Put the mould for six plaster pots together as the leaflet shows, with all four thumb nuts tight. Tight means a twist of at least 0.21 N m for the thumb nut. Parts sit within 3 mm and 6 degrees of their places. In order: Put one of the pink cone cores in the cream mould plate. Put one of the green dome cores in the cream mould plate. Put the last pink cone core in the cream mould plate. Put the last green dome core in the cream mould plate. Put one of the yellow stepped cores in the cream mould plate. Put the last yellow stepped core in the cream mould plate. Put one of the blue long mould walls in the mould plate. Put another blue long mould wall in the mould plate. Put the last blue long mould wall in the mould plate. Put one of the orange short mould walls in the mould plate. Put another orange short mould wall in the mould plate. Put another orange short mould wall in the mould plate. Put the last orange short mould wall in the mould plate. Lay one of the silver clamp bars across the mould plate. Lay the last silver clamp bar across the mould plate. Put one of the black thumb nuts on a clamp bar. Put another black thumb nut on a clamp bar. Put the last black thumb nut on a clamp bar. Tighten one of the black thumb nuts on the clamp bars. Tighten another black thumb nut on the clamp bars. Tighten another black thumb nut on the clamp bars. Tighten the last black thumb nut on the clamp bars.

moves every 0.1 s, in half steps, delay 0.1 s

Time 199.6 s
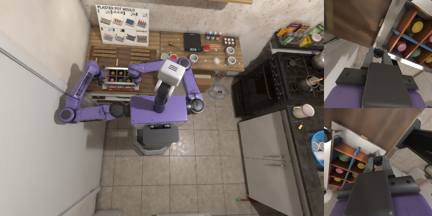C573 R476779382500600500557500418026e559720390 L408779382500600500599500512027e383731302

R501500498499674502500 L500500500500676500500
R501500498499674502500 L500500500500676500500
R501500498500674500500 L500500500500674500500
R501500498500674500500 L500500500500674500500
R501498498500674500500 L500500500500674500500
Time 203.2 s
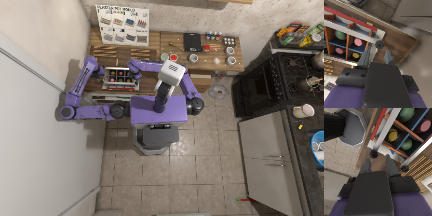C573 R476771386500600500430500572044e558736389 L408771386500600500404500472043e382731307

R502496534500346500500 L500498533500344500500
R501498536500346500500 L500498533500346500500
R501498536499346502500 L502498531500344500500
R499498534499346502500e504466501 L502498531500346500500e501486518
R500498533499346502500 L502498531500344500500
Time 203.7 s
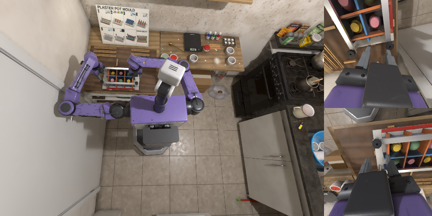C573 R476771392500600500402500481044e559727390 L408771392501600500471500404043e382727313

R500498533502346501500 L500498533499344502500
R500498533502346501500 L500498533499344502500
R501498536502346501500 L500498533500346500500
R501498536500346500500 L500498533500346500500
R501498536500346500500 L500498533500346500500
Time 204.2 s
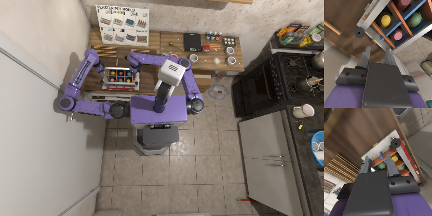C573 R476771399500600500462500408044e559721390 L408771398500600500565500424043e382724318

R500498533500344500500 L500498533500344500500
R501498536500344500500 L500498530500344500500
R501498536500344500500 L500498533502344501500
R501496536500346500500 L502498531500346500500e505486526
R501498536500346500500e492488497 L500498533500346500500e508488529
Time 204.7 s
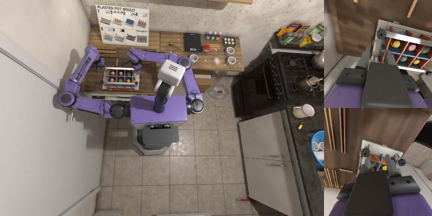C573 R476770405501600500557500418044e558715389 L408770404500600500599500513043e383720324

R500498533500346500500 L502498531500346500500
R500500533500346500500 L500498533500344500500
R500506533500352500500 L500498533500344500500
R500522530500366500500 L500498533502344501500
R500536523500396500500 L500508530502352501500
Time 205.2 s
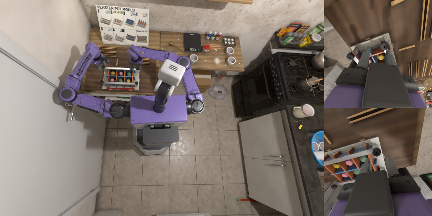C573 R476770411500600500600500502044e557713388 L408770410500600500543500590043e385717329

R501548516500434500500 L500522527502366501500
R501544508500466500500 L500538520500396500500e506500519
R500530503 L500548513500434500500e503506512
R500516500 L501544506
hold
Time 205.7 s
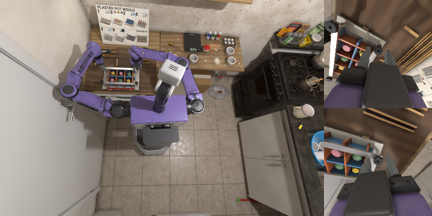C573 R476777415500600500589500546044e556715388 L408774414500600500465500594043e386715334

L500514500
hold
hold
hold
R500500500500500500488 L501502498500500500488
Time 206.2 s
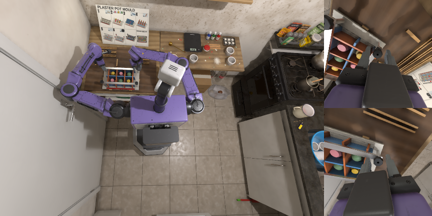C573 R476778414500600500588500547044e556716388 L408778415500600500460500592043e386715334

R502500501500508500460 L501502498500508500460
R502500501500550500467 L501500498500548500465
R502500501500598500500 L501500498500598500500
R502500501500640500500 L501500498500640500500
R502500501500662500500 L501500498500662500500e497514498
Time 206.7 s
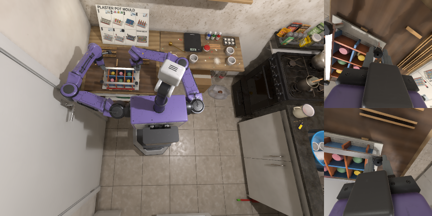C573 R476778415500600500595500531027e556716389 L408778415500600500476500597026e386716334

R502500501500670500500 L501500498500670500500
R502500501500674500500 L501500498500674500500
R502500501500674500500e502526504 L501500498500674500500
R502500501500676500500 L501500498500674500500
R502500501500676500500 L501500498500674500500e499514502
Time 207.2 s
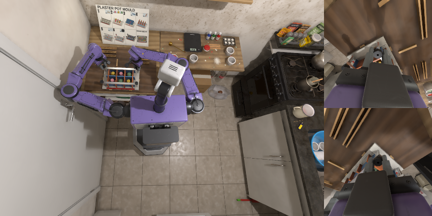C573 R476778415500600500573500432027e556719389 L408778415500600500573500568026e386718334

R502500501500676500500 L501500498500674500500
R503500500500674500500 L501500498500676500500
R503500500500674500500 L501500498500676500500
R503500500500674500500 L501500498500676500500
R503500500500676500500 L501500498500674500500
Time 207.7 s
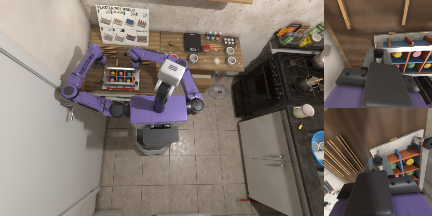C573 R476778415500600500470500404027e556724390 L408778415500600500593500464026e386720334

R503500500500676500500 L501500498500674500500e499514502
R503500500500676500500 L501500498500674500500
R503500500500674500500 L501500498500674500500
R503500500500674500500 L501500498500674500500
R503500500500674500500 L501500498500676500500
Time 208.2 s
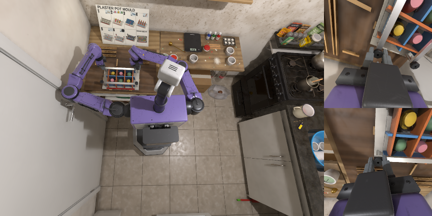C573 R476778415500600500401500485027e556728390 L408778415500600500508500400026e386721333

R501500498500674500500 L501500498500676500500
R501500498500674500500 L501500498500676500500
R500500500500676500500e490540493 L501500498500674500500e497512500
R500500500499676502500 L501500498500674500500
R502500501499676502500 L501500498500674500500
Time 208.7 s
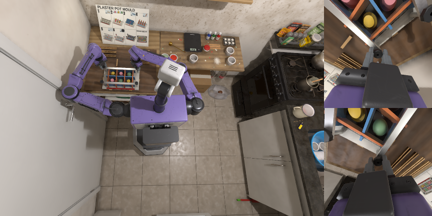C573 R476778415500600500443500582027e555734389 L408778415500600500414500450026e386722334

R502500501499674502500 L501500498500676500500
R502500501500658500500 L501500498500658500500
R502500501500574500500 L501500498500576500500
R500500500500478500515 L501500498500478500515
R500500500500394500509 L501500498500396500509e498502496
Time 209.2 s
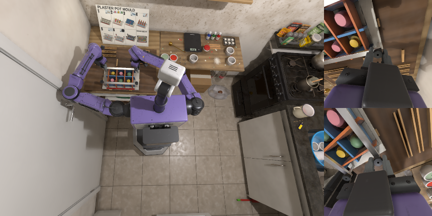C573 R476778415500600500541500591027e554740387 L408778415500600500412500548026e386724334

R500500500500350500500 L501500498500350500500
R501500498500334500500 L500500500500332500500
R500500500500328500500 L500500500500328500500
R501500498499326502500 L500500500500326500500
R501500498499326502500 L500498500500326500500
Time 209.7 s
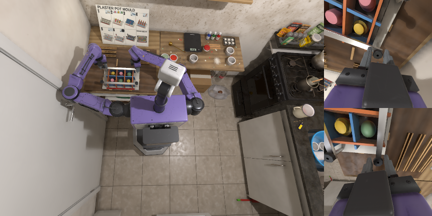C573 R476778415500600500462500592036e555735389 L408779414500600500405500468035e385723334

R501498498499326502500 L500498500500326500500
R500498500500326500500 L500498500500326500500e500496500
R500498500500326500500 L500500500499326502500
R500500500502326501500 L501500498500324500500
R500500500500326500500 L501500498498324499500
